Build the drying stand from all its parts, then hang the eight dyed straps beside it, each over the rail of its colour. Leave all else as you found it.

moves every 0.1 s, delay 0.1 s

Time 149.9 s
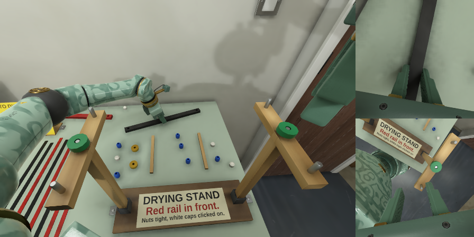C544 R536525283500600501565499576040e598491251 L480632382531594514538501408021e418561321 E524544

hold
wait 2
L501484497
L502468494499501500500
L504458489499502500500
L508455484498504500500
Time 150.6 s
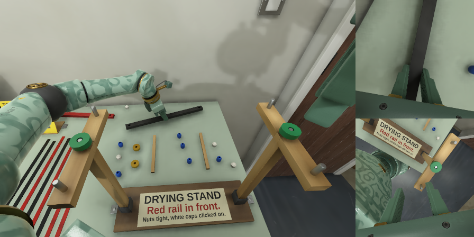C544 R537525282500600501566499575040e598491250 L482623381532594513537501407021e415556321 E524545

L509454479498504500500
L510456475498504499500
L510457472498504499500
L510458470498505500500
L510459468499505500500
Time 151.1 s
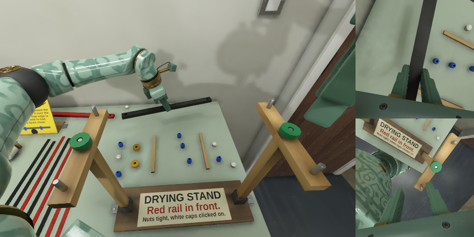C544 R537525282500600501566499575040e598491250 L487602370533594509531498405021e411547321 E524545

L509460468499504500500
L509460468499504500500
L509460467499504500500
L509461466500504500500e501480500
L509462465500504500500
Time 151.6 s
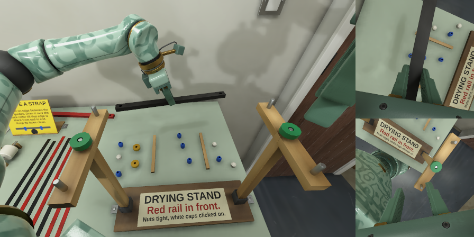C544 R537525282500600501566499575040e598491250 L493578351533594506523498403021e408536320 E524545

L508462465500504500500
L507462465500504500500
L507463464500504500500
L507463463500504500500
L507464463500503500500
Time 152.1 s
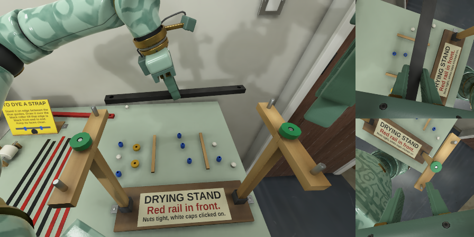C544 R537525282500600501566499575040e598491250 L498557332533594504516499401021e411526321 E524545

L507465462501503500500
L506468460501503500500
L505472460501503500500
L504485467
L502499477
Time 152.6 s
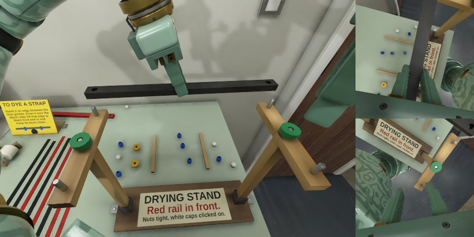C544 R537525282500600501566499575040e598491250 L501541312533594505511502401021e417517321 E524545

L501503489
hold
L500499499
hold
L500499499500501500500
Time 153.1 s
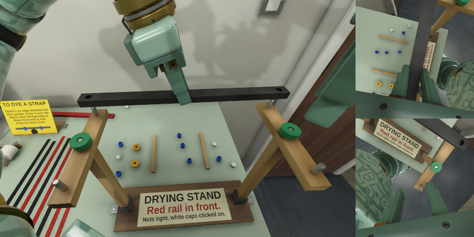C544 R537525282500600501566499575040e598491250 L502542307533594504511501401021e418517321 E524545

L499499501499501501500
L498499502498501502500
L499501501
L500503499
L500505499
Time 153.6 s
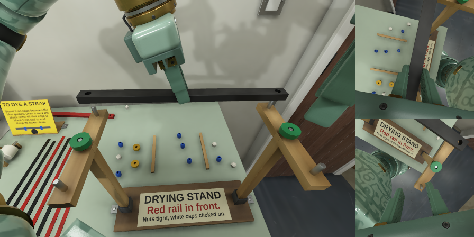C544 R537525282500600501566499575040e598491250 L501542308532595502509499400021e418517321 E524545

L499506499500500501500
L498504500
L498502500
L499502499500500498500
L499504499500500497500
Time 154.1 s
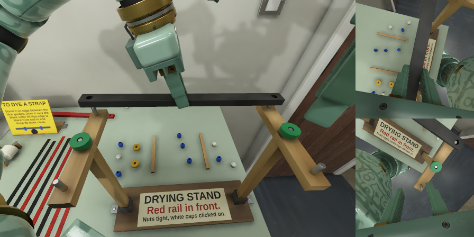C544 R537525282500600501566499575040e598491250 L501545308531595502509499400021e417519321 E524545

L500506499500500497500
L501507499
L501507499
L500507500
L500506500
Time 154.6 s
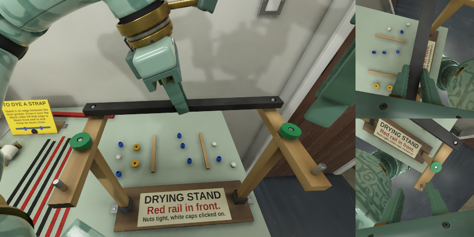C544 R537525282500600501566499575040e598491250 L501548308534594502509499400021e415522322 E524545

L500504499
L500502499
hold
hold
L500501499500500500519
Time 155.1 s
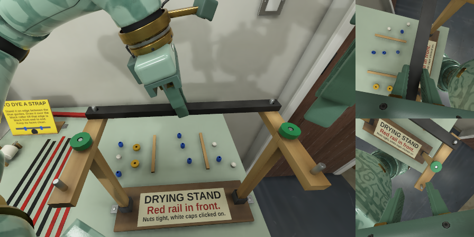C544 R537525282500600501566499575040e598491250 L501550308535594502509499400021e415523322 E524545

hold
hold
hold
L498493501
L495480504
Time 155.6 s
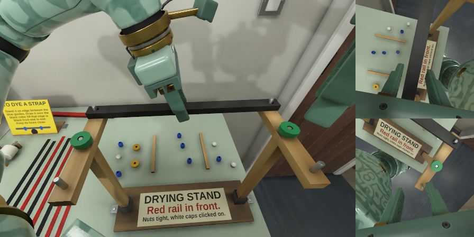C544 R537525282500600501566499575040e598491250 L501549308535594502509499400040e415522322 E524545

L492475513
L488479527
L486488538
L484496544499500500500
L484501545
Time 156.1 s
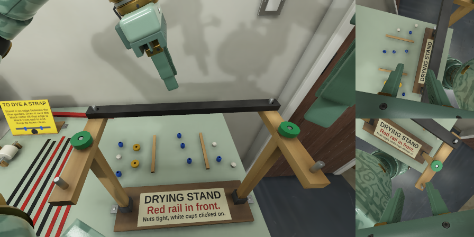C544 R537525282500600501566499575040e598491250 L494540324535594501509498400040e409520318 E524545

L484503544
L483505544
L483506544
L483506544
L482506543
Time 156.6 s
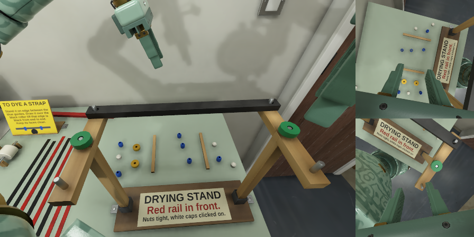C544 R537525282500600501566499575040e598491250 L484543348535594501509498400040e406522317 E524545

L483506539502500500500
L486505532
L491504521
L496502509
hold
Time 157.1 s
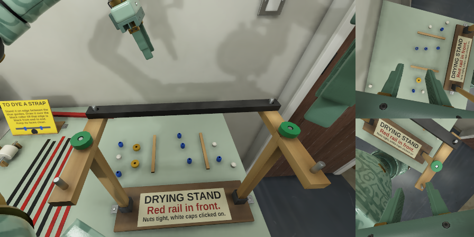C544 R537525282500600501566499575040e598491250 L477545362535594502509499400040e407522318 E524545

hold
B499500500
B491500500
L500499499 B477499499
B462499499
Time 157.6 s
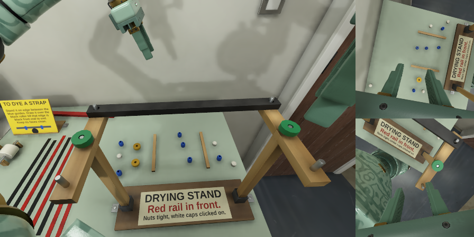C545 R537526282500600500566500575040e597491248 L477546362535594502509499400040e406522316 E524545

B452499499
B447499498
B448499498
B454499499
B466499499
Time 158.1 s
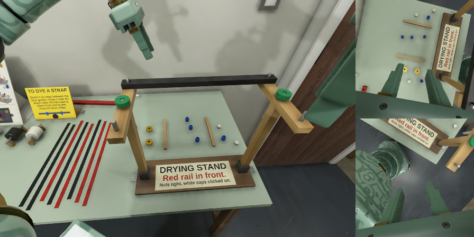C544 R537525282500600501566499575040e598491250 L477545362535594503509499400040e407523318 E524545

B481500499
B495502500
B505507500
B511514499
B515521499
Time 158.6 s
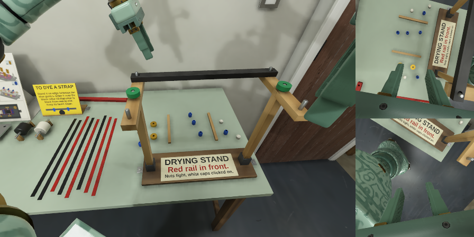C544 R537525282500600501566499575040e597491250 L477545362535594503509499400040e406522318 E524545

B518527499
B520530498
B522532497
B522532498
B521530498
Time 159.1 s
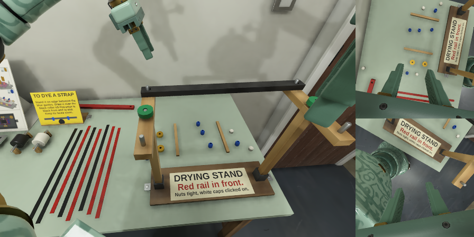C544 R537525282500600501566499575040e598491250 L477545362535594502509499400040e407522317 E524545

B518527498
B515522499
B510515499
B505508500
hold
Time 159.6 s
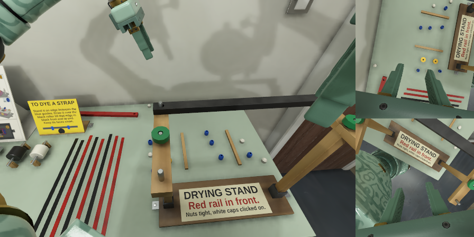C544 R537525282500600501566499575040e598491249 L477546362535594502509499400040e407522317 E524545

hold
hold
hold
L498502501
L487511506500500503500
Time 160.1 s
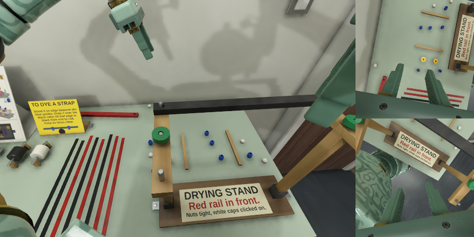C544 R537525282500600501566499575040e598491250 L477546362535594502509499400040e406523317 E524545

L476521512500500506500
L468530515500500508500
L464535516500500509500
L463536516500501510500
L463536515500501510500
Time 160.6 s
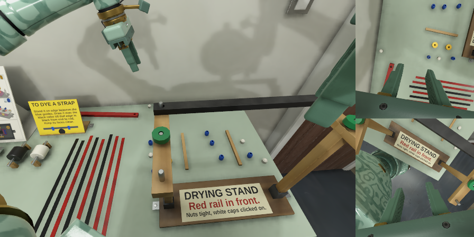C544 R537525282500600501566499575040e598491250 L460562370521598502508500400040e402527316 E524545

L463536515500501510500
L462536515500501510500
L461535514500501510500
L461534513500501511500
L461534513501501511500
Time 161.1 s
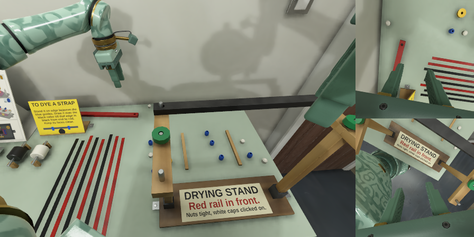C544 R537525282500600501566499575040e598491250 L438582378502600500506500400040e400532315 E524545

L461534513501501511500
L461534513500501510500
L461534512500502510500
L460534511500502511500
L460533511501502511500
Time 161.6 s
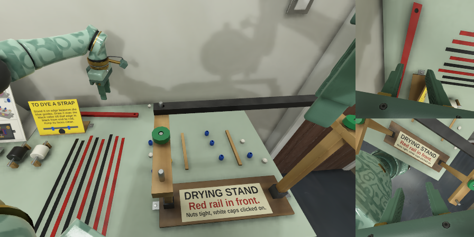C544 R537525282500600501566499575040e598491250 L418600384484599499504500400040e401536316 E524545

L461534510501502511500
L463535509501502511500
L474532506501501508500
L486527503501501504500
L495515501
